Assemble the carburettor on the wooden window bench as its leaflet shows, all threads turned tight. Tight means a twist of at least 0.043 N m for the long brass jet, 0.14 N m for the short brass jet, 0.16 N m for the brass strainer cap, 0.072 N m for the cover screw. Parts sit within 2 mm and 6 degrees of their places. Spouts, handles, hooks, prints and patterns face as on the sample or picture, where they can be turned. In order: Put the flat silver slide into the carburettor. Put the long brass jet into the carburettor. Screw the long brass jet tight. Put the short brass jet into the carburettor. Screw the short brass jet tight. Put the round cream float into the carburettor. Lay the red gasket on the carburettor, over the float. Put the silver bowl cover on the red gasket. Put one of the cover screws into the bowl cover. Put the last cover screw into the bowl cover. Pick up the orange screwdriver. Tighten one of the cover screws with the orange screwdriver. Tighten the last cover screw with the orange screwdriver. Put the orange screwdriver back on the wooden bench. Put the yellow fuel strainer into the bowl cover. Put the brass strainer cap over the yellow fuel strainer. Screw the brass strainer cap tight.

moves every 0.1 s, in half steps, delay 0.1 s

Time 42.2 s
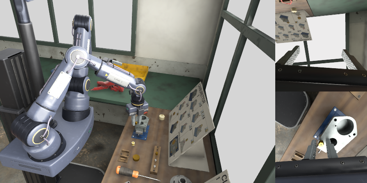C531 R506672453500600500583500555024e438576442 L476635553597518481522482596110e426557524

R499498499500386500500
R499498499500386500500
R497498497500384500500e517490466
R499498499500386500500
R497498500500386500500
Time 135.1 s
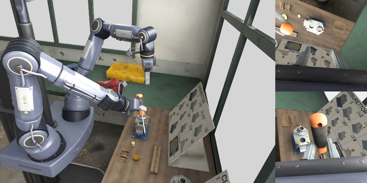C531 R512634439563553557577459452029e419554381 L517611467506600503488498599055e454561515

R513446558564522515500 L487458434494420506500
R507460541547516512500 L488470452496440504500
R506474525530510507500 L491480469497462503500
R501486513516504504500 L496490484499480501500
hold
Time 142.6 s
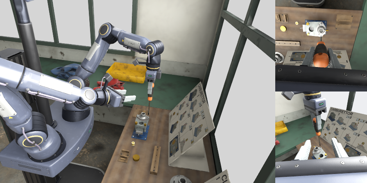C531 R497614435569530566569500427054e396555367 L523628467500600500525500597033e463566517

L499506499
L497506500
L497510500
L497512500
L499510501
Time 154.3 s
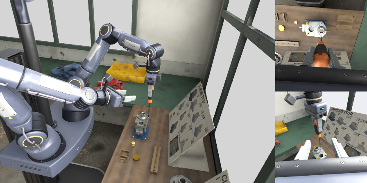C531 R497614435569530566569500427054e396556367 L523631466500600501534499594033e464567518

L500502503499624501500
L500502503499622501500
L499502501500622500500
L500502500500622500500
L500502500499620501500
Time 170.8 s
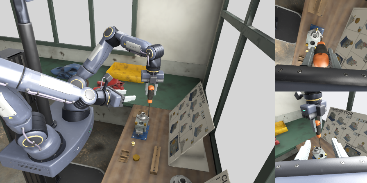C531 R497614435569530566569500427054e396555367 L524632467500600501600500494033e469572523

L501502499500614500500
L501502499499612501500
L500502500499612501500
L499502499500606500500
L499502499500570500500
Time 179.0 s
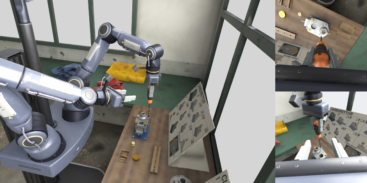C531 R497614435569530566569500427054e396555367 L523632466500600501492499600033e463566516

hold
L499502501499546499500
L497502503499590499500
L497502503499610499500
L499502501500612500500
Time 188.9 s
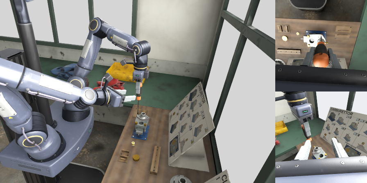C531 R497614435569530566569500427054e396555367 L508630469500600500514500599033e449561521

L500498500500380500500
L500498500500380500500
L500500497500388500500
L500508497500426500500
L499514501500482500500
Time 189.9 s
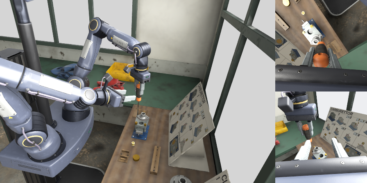C531 R497614435569530566569500427054e396555367 L508631469500600500451500587033e450560520

L497502503499622499500
L497502503499622499500
L497502503500622500500
L500502503500626500500
L500502503499624501500
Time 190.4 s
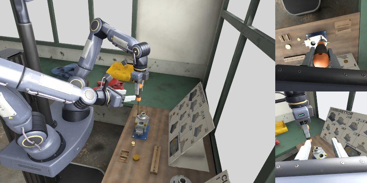C531 R497614435569530566569500427054e396555367 L508631470500600501557499582033e451562523

L500502503499622501500e516516518
L501502501500624500500
L501502501500622500500
L501502501500622500500
L500502500500622500500
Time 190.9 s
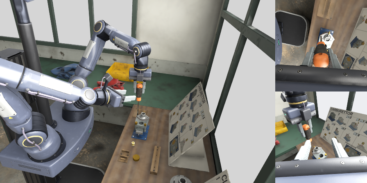C531 R497614435569530566569500427054e396556367 L508631470500600500599500484033e455566526

L500502500500622500500
L501502499500622500500
L501502499500624500500e531532522
L500502497500624500500
L499502499500624500500
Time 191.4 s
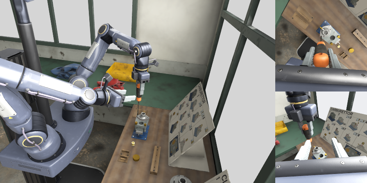C531 R497614435569530566569500427054e396556367 L509631470500600500530500405033e461571531

L499502499500620500500
L499502499500616500500
L499502499500574500500
L499502501500530500500
hold
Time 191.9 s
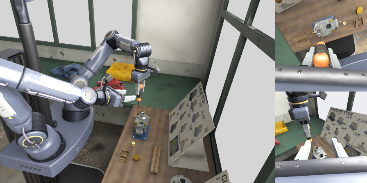C531 R497614435569530566569500427054e396556367 L509631469500600500438500422033e468580535

hold
L497494500
L497488500500494500500
L499486501500452500500
L499492501500406500500
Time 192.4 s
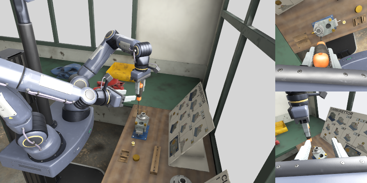C531 R497614435569530566569500427054e396556367 L509630469500600500441500420033e468579535

L497496503500382497500
L497498503500380497500
L497498503500380500500
L497498503499380501500
L496498501499380499500
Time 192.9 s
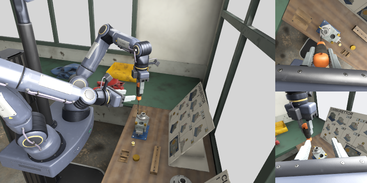C531 R497614435569530566569500427054e396556367 L509630470500600500542500409033e460571531

L493498501499378499500
L494498500500380500500
L494498500500380500500
L496498499500378500500
L496498499500378500500
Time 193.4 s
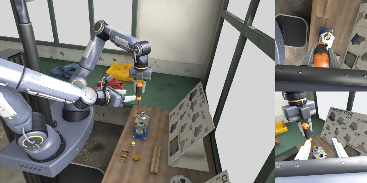C531 R497614435569530566569500427054e396556367 L508630470500600500600500498033e454565526

L496498499500380500500
L497498497500382500500
L497498497501378499500
L497498497501380499500
L497498497500380500500
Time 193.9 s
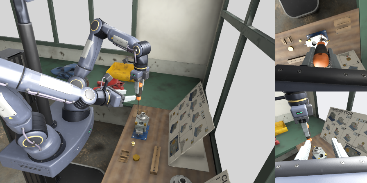C531 R497614435569530566569500427054e396556367 L508630470500600500545500589033e451562522

L497498497499380499500
L500498497499380499500
L500498497500380500500
L501498499500380500500
L500500500500386500500
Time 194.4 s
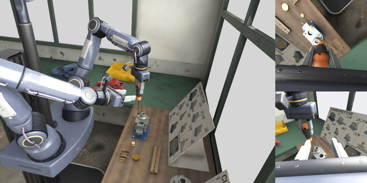C531 R497614435569530566569500427054e396556367 L508630469500600500440500580033e449560519

L497506500500430500500
L497514500500482500500
L497510500500544500500
L497504500500594500500
L496502501500618500500e510508516
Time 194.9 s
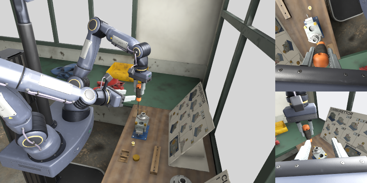C531 R497614435569530566569500427054e396556367 L508631469500600500426500567033e449560518

L497502503500622500500
L497502503500622500500
L497502503500626500500
L499502504499624499500
L499502504497622500500
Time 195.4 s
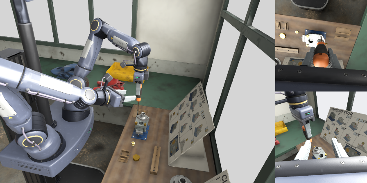C531 R497614435569530566569500427054e396555367 L508631469500600501527499596033e451562522

L500502503500622500500
L499502501500624500500
L501502501500624500500
L501502501500624500500
L501502501499626501500
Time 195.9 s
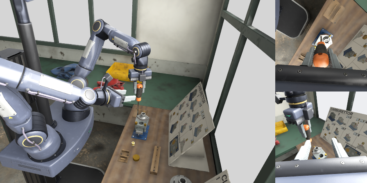C531 R497614435569530566569500427054e396555367 L508631470500600501598500519033e453564525

L501502501499626501500e520520523
L500502500500624500500
L500502500500622500500
L501502499500624500500
L501502499499622501500
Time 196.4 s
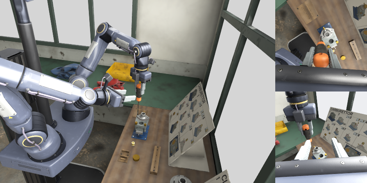C531 R497614435569530566569500427054e396555367 L509632470500600501559500419033e458568529

L500502497500622500500
L499502499500622500500
L497502497500624500500
L499502499500614500500
L499502499500572500500
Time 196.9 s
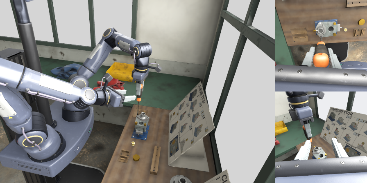C531 R497614435569530566569500427054e396555367 L509632469500600501454501411033e466576534

hold
L499502501499506499500
hold
hold
L499494499
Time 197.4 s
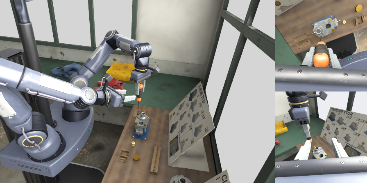C531 R497614435569530566569500427054e396555367 L509632469500600500436500423033e468579535

L497486500500494500500
L499486501500452500500
L497494503500406500500
L497498503499382499500
L497498503500380497500
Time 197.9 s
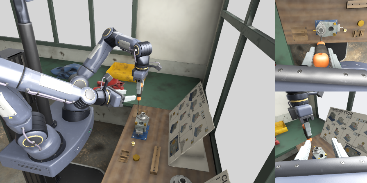C531 R497614435569530566569500427054e396555367 L509630470500600500478500403033e465576534

L497498503500382500500
L496498501500382500500
L496498501500378500500
L496496501500378500500
L494498500499380499500
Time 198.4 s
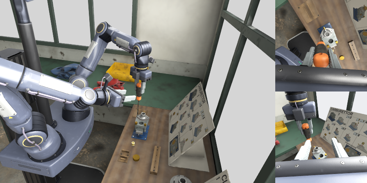C531 R497614435569530566569500427054e396555367 L509630470500600500578500437033e457568529

L494498500499380499500
L494498500500378500500
L496498499500378500500
L497498497500378500500
L496498496500380500500
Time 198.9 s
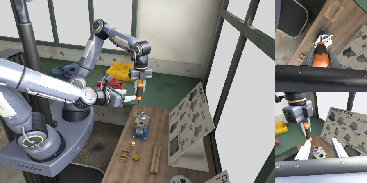C531 R497614435569530566569500427054e396555367 L508630470500600500591500541033e452563524

L496498499500378500500
L497498497500378500500
L497498497501380499500
L499498496501378499500
L500498497500378500500
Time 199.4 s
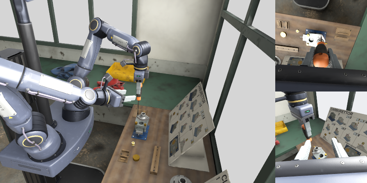C531 R497614435569530566569500427054e396555367 L508630469500600500504500600033e450561521

L501498499500378500500
L500498500500378500500
L499500499500388500500
L499506499500430500500
L500514500500482500500
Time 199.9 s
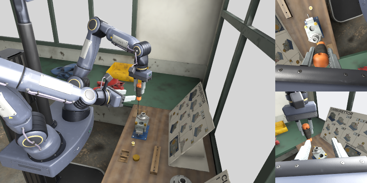C531 R497614435569530566569500427054e396555367 L508630469500600500415500552033e449559518

L499510501500546500500e507506510
L496504501499594499500e506508514
L496502501499618499500
L496502501499622499500
L496502501500622500500
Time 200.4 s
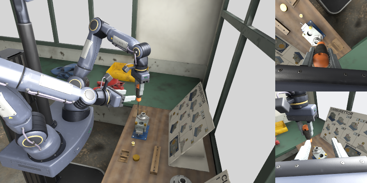C531 R497614435569530566569500427054e396555367 L508632469500600500462500593033e450561520

L497502503499622499500
L497502503499622499500
L499502501500622500500
L500502503500620500500
L500502503499624501500
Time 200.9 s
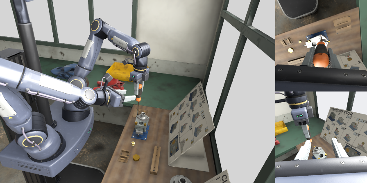C531 R497614435569530566569500427054e396555367 L508632470500600501566499576033e451562522

L500502503499626501500
L501502501500622500500e516516518
L500502500500622500500
L501502501499624501500
L500502500499622501500
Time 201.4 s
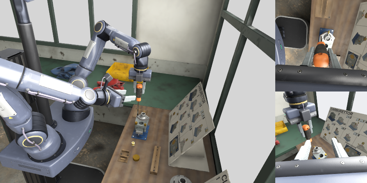C531 R497614435569530566569500427054e396556367 L508632470500600501597500475033e455566526

L500502500499626501500
L499502499500622500500
L500502497500622500500
L500502497499622501500e534534522
L500502497499624501500
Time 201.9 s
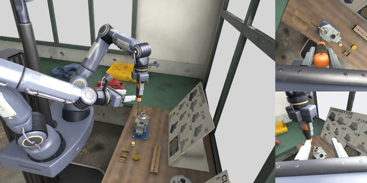C531 R497614435569530566569500427054e396556367 L509632470500600501519501402033e460571531

L499502499499622501500
L497502497500614500500
L497502500500572500500
hold
hold
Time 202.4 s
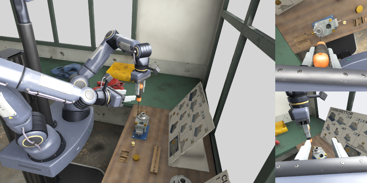C531 R497614435569530566569500427054e396555367 L509632469500600500437500423033e468579535

L497502500
L497500500
L497494500500502500500
L497486500500494500500
L499486501500452500500
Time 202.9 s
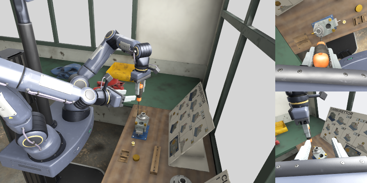C531 R497614435569530566569500427054e396555367 L509631469500600500437500423033e468580535

L499494501500406500500
L497498503499386499500
L497498503500382497500
L497498503500380500500
L496498501500378500500
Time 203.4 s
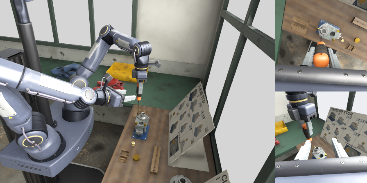C531 R497614435569530566569500427054e396555367 L509630470500600500521500402033e461572532

L496498501500380500500
L496498501500382500500
L496498501499378499500
L494498500499380499500
L493498499500378500500
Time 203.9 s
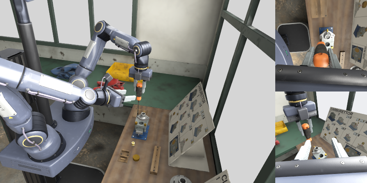C531 R497614435569530566569500427054e396555367 L509630470500600500597500476033e455566527

L494498497500380500500
L497498497500378500500
L496498499500378500500
L496498499501378499500
L497498497501376499500
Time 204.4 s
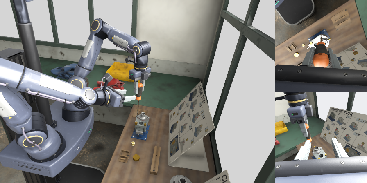C531 R497614435569530566569500427054e396555367 L508630470500600500564500577033e451562523

L499498496500380500500
L500498497499378499500
L500498497499378499500
L499498499500382500500
L500498500500380500500
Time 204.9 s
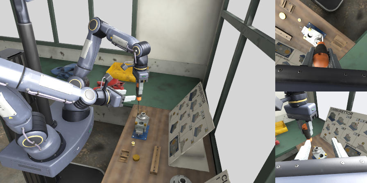C531 R497614435569530566569500427054e396555367 L508630469500600500460500592033e449560520

L500500500500386500500
L499506499500430500500
L499512499500482500500
L497510500500544500500
L497504500500594500500
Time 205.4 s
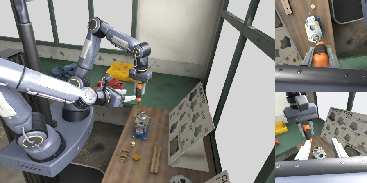C531 R497614435569530566569500427054e396555367 L508632469500600500415500553033e449559518

L496502501500620500500e507510516
L497502503499622499500
L497502503497624500500
L497502503500622500500
L497502503500622500500
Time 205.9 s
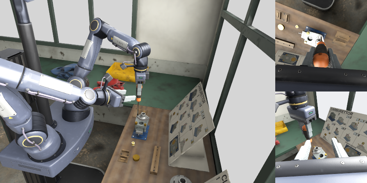C531 R497614435569530566569500427054e396556367 L508632469500600500505500600033e450561521

L499502504499624499500
L500502503499620499500
L500502503500624500500
L501502501500626500500
L501502501500626500500e517516520
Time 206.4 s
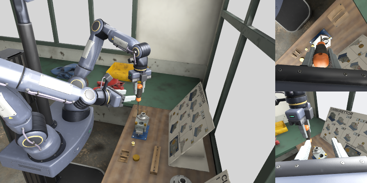C531 R497614435569530566569500427054e396556367 L508632470500600501592500539033e452563524

L501502501500622500500
L501502501499624501500
L503502500499622501500
L501502499500622500500
L500502497499622499500
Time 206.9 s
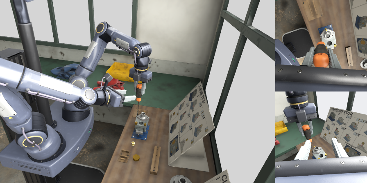C531 R497614435569530566569500427054e396556367 L509632470500600501576501435033e457568528

L499502499499622499500
L500502497499624501500
L500502497500626500500
L497502497500622500500
L497502497500614500500
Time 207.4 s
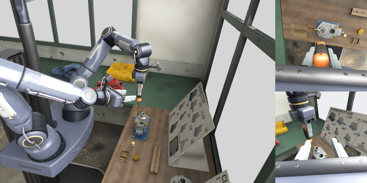C531 R497614435569530566569500427054e396556367 L509632469500600501475501403033e464574533

L499502499500574500500
L499502501499528501500
hold
hold
L497494500
